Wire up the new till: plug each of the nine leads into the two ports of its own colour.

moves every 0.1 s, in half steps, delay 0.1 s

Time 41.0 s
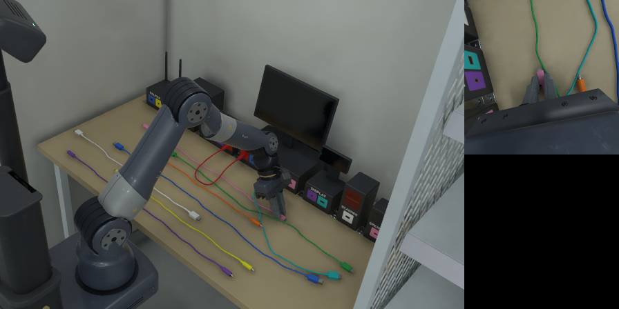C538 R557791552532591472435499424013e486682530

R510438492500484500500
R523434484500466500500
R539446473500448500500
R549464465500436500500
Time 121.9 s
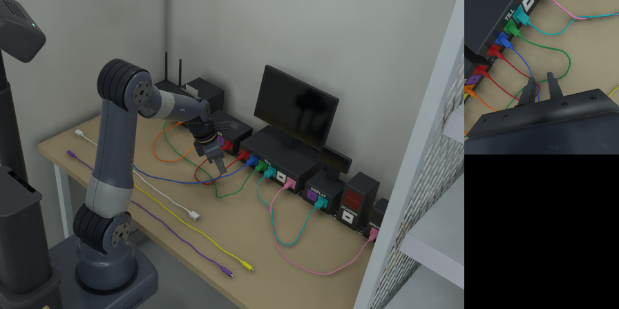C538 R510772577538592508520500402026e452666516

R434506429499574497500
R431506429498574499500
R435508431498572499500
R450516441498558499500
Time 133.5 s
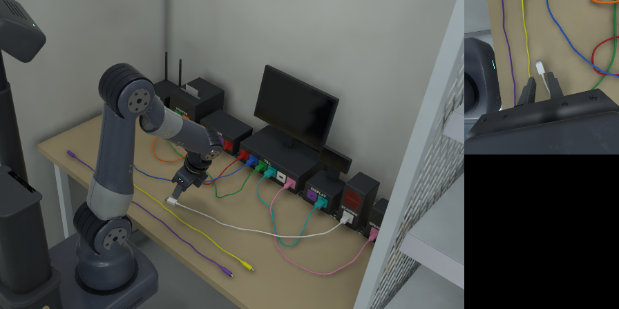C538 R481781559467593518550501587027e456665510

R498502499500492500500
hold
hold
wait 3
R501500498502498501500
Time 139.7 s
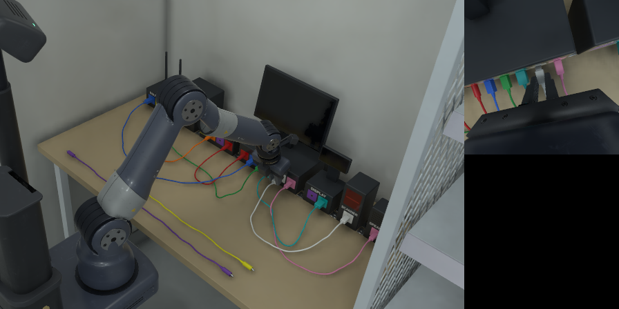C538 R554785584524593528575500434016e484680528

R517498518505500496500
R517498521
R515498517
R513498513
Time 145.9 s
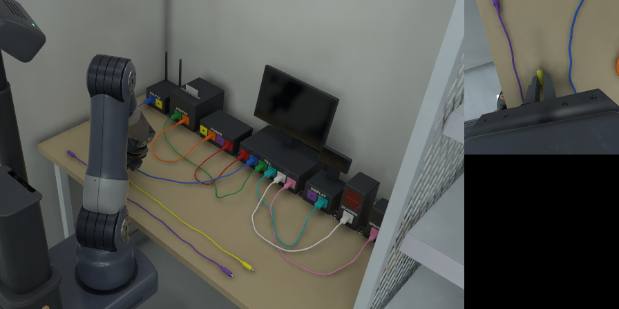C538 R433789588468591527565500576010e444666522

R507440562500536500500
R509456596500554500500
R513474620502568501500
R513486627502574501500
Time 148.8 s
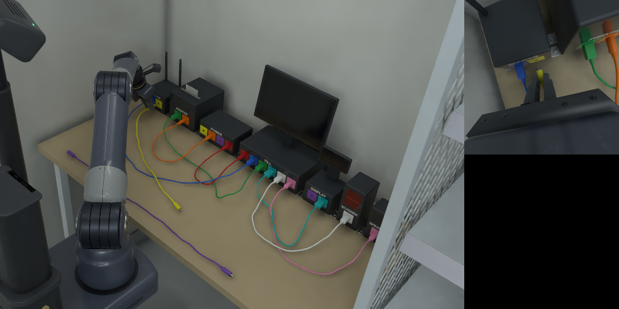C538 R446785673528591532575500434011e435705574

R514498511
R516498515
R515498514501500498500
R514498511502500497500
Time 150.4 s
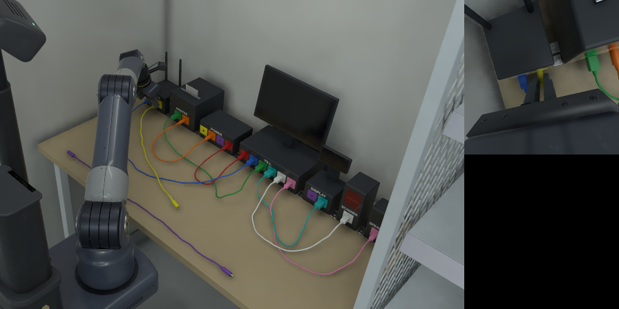C538 R450785677527591532575500434010e437709576

R508498505
hold
hold
R498492496
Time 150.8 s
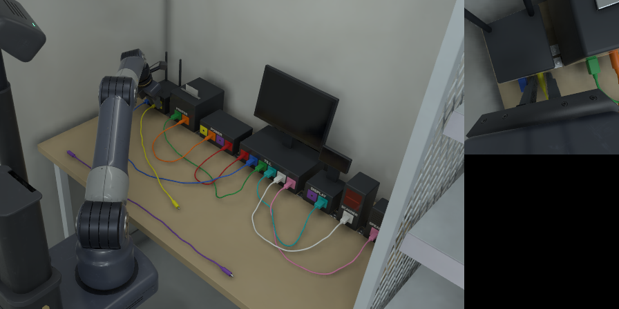C538 R451785678528591531576499434021e438711577

R490476489
R484458477
R469440456502502501500
R463436433500508500500
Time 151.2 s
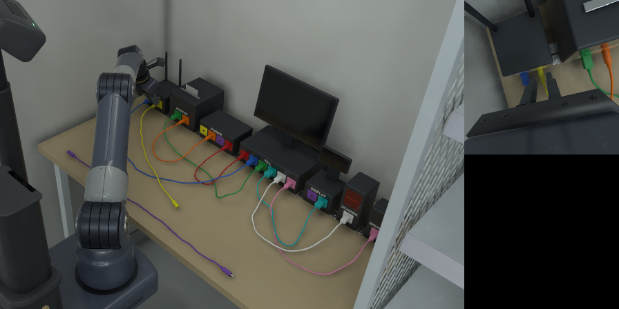C538 R447777673528591531575500434021e436703572

R484454404500530500500
R515480381499550502500
R537494369498562503500
R544500366498568503500
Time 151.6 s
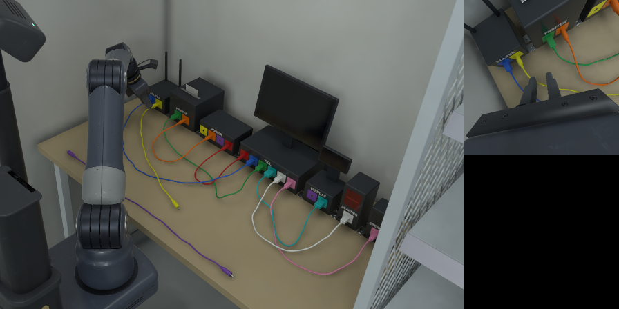C538 R447771653534591524556500417021e434690562

R545504367499570502500
R544504366499570502500
R544504366499570502500
R543504368499568502500
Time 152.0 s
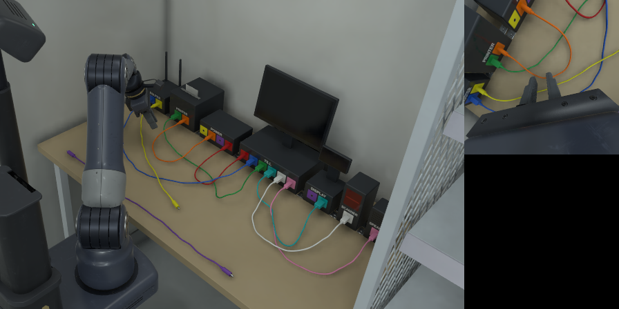C538 R458772622540592502502501400021e438677546

R541506367498568503500
R540504369498568503500
R540504369499570502500
R539504370499570502497
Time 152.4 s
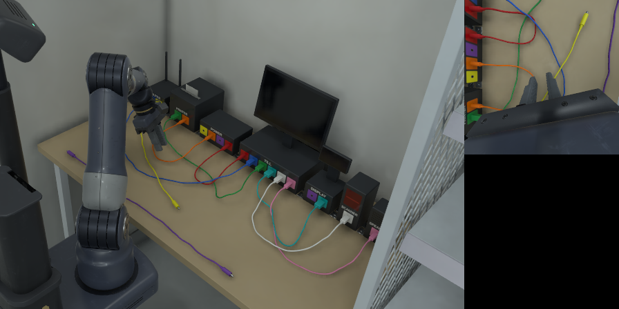C538 R467773593535592482454501411021e442671534

R538504372499568502500
R536506375502566501500
R529514400502552501500
R525524425499534502500
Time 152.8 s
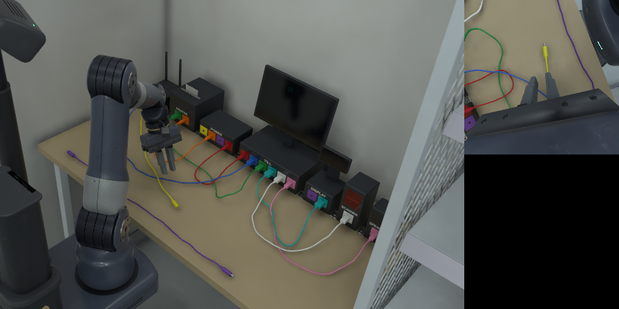C538 R474775568522593470419501441018e446666522

R517532456497518501500
R511532479
R505520492
hold
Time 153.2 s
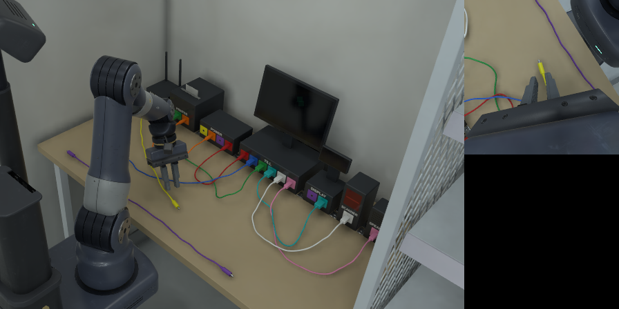C538 R476781562520592467415500448018e448667523

hold
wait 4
R502500501
hold
hold
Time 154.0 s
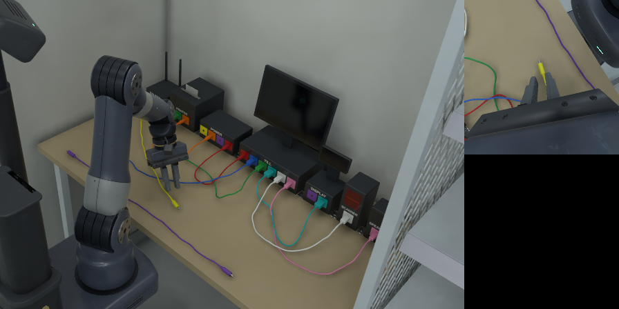C538 R477781562520592467415500448018e448667523

R501500498
hold
R499502497
R503514492
R506528487502498501500
R508536484
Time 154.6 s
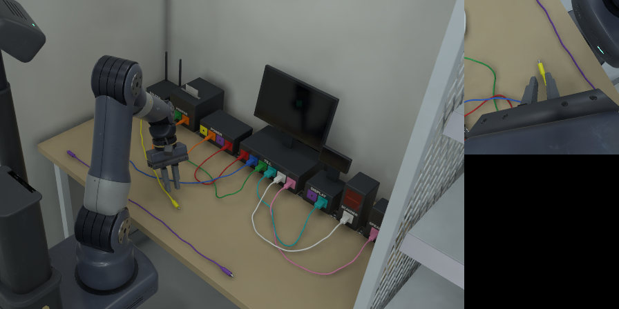C538 R477783561520592467415500448018e449667525

R508540484
R507536485
R507526490501500498482
R504512493
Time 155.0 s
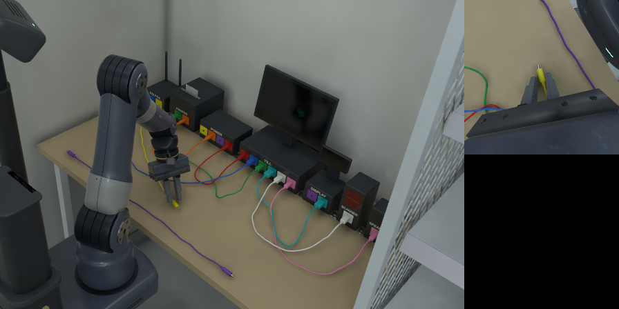C538 R478790559519593468415500447018e451669528

hold
hold
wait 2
R500480500
R500456504500496500500
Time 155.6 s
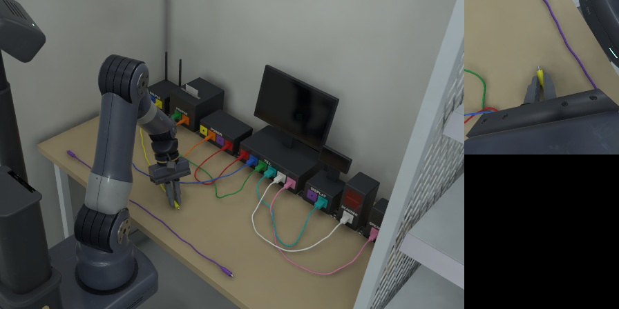C538 R479792558520593468415500447010e451669529

R501440524500482500500
R504440548500464500500
R508458572500446500500
R510476588500432500500
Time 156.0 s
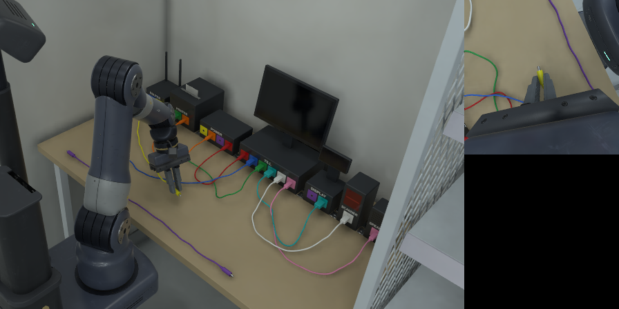C538 R479781563524593471423500436010e448667523

R509488592500428500500
R510488595500428500500
R510490595500428500500
R509494596503426499500
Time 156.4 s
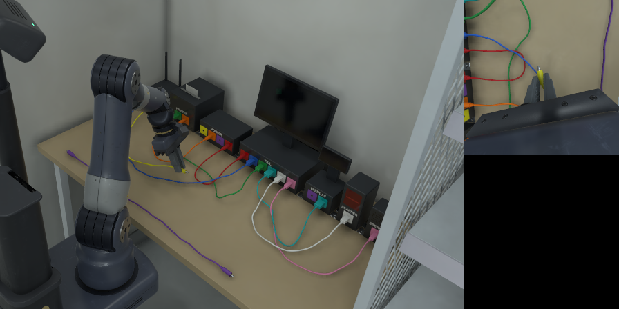C538 R481777586536593489472499404010e447669529

R507498595503428499500
R507498595500428500500
R506500594500426500500
R505502596503426499500
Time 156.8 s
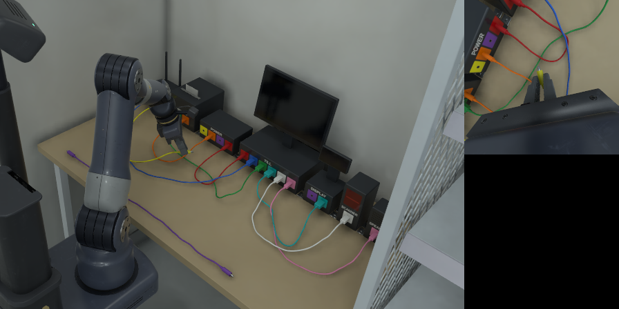C538 R483777607536593509526499403010e448672536

R506506594503428499500
R509510589500434500500
R516520575500452500500
R524528559502472501500
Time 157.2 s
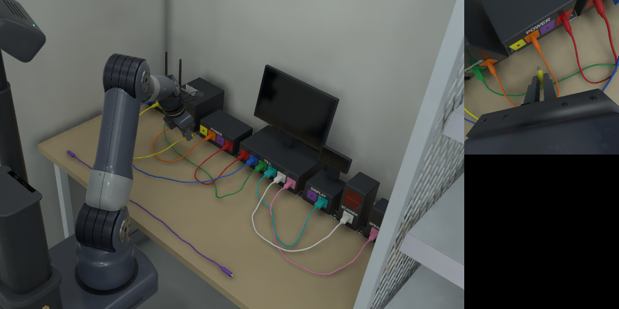C538 R484779627527593525569500428010e452678545

R525530542502486501500
R521524526
R512512510501500498500
R504502500
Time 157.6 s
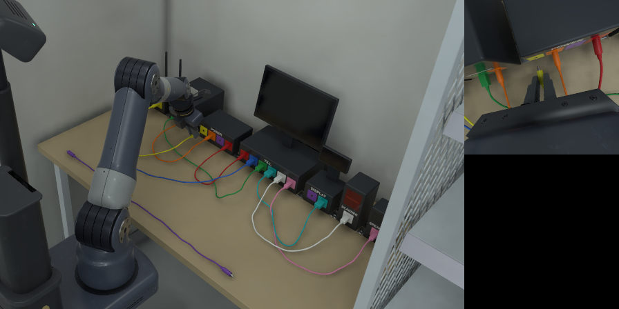C538 R488785636524593528575500434010e456683552

hold
hold
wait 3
R499496497
hold
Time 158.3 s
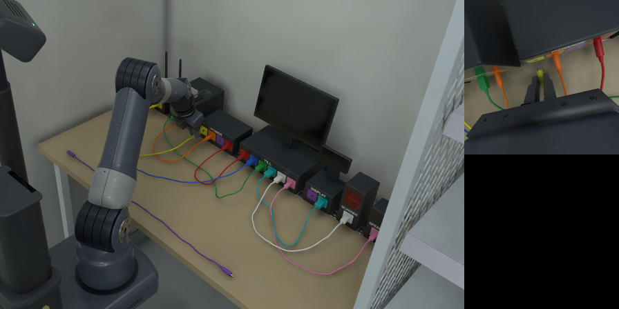C538 R489785636525593528575500434010e455683552

hold
hold
R507498507499500502500
R513498513
R515498514
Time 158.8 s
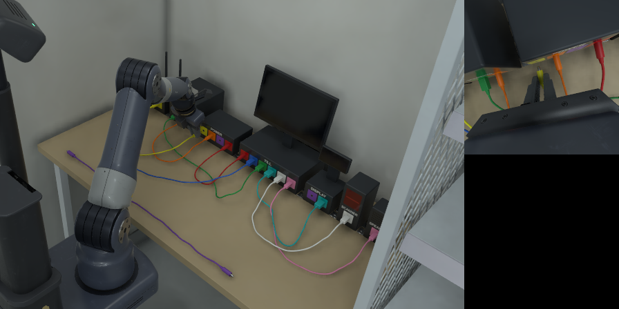C538 R489784637524593528575500434010e456683552

R515498514
R515498514501500498500
R516498515
R519498519
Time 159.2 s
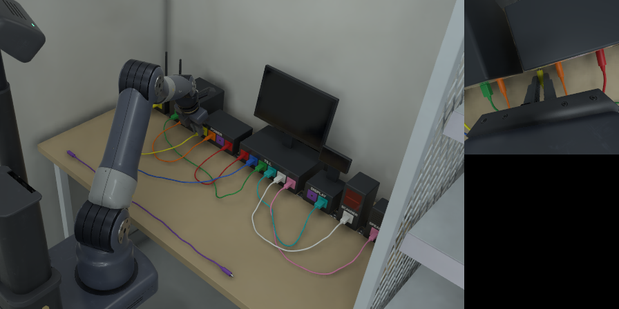C538 R491785639524593527575499434010e457685554

R522498521505500496500
R517498518
R516498515
R507498507507500497500
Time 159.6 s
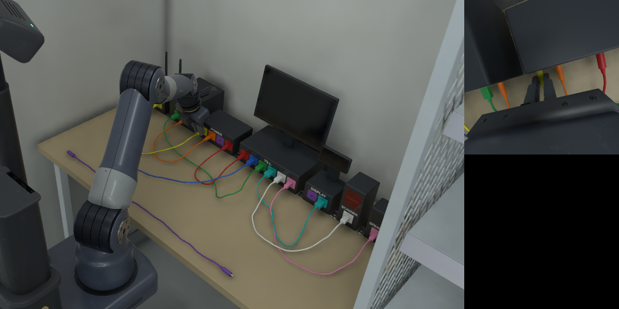C538 R492785640524594525575499434010e458687556

R499498497504500498500
R498496496503500499500
hold
hold
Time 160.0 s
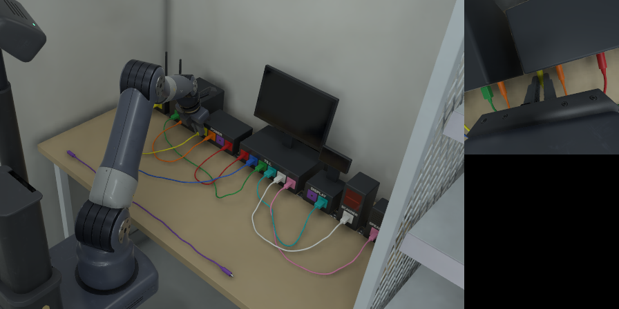C538 R492785640524593527575500434010e458686555

R501496498500500500500
R501496498500500500511
hold
hold
hold
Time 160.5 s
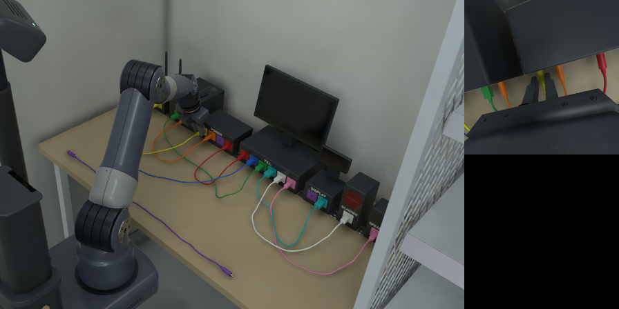C538 R492784640524593527575500434021e458686555

R499496497
R494476491
R485454479
R471438450500504500500
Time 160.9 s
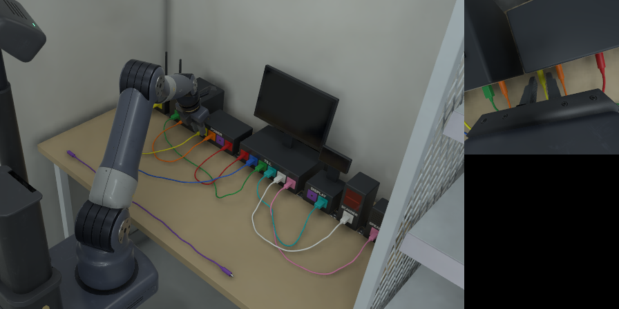C538 R492783640524593527575500434021e457685554

R465436422500510500500
R483456391500524500500
R510486371500538500500
R527500363500544500500
